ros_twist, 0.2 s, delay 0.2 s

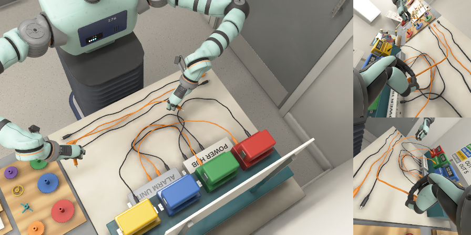R 470 -289 137, 0 -1 -100, 36 93 -1, 0, tips 14 32 90, 16 43 92, 6 37 54. L 463 96 138, -1 0 -100, -42 91 1, 0, tips 14 -31 90, 16 -43 92, 5 -38 53. Base. Camera 910 -263 1290, -32 27 -91, 51 86 8

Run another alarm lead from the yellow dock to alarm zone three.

right_twist: {linear: {x: 0.023, y: -0.013, z: 0.003}, angular: {x: 0.02, y: 0.00, z: 0.57}}
right_gripper: {position: 0.000}
right_thumb: {thumb_x: 0.000, thumb_y: 0.007, thumb_z: -0.005}
right_index: {index_x: 0.000, index_y: -0.005, index_z: -0.005}
right_middle: {middle_x: 0.000, middle_y: 0.000, middle_z: 0.000}
left_twist: {linear: {x: 0.019, y: -0.109, z: 0.002}, angular: {x: -0.01, y: -0.01, z: -0.63}}
left_gripper: {position: 0.000}
left_thumb: {thumb_x: 0.000, thumb_y: 0.000, thumb_z: 0.000}
left_index: {index_x: 0.000, index_y: 0.000, index_z: 0.000}
left_middle: {middle_x: 0.000, middle_y: 0.000, middle_z: 0.000}
cmd_vel: {linear: {x: 0.000, y: 0.000}, angular: {z: 0.00}}
